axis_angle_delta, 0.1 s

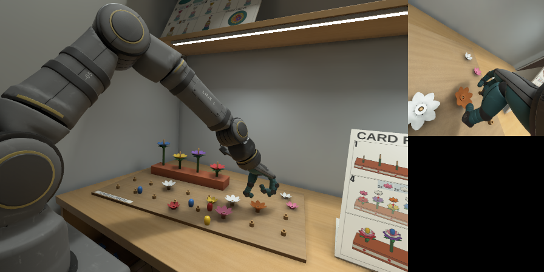R 550 -175 55, 0 0 -100, 74 -67 0, 29, tips 13 11 91, 13 67 91, 5 37 62. Base. Camera -11 -340 314, 83 54 -16, 55 -83 5

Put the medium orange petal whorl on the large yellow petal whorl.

position: 0.0 0.0 -1.2; gripper: 2.8; thumb: 0.0 0.0 0.0; index: 0.0 0.0 0.0; middle: 0.0 0.0 0.0
base: 0.0 0.0 0.0
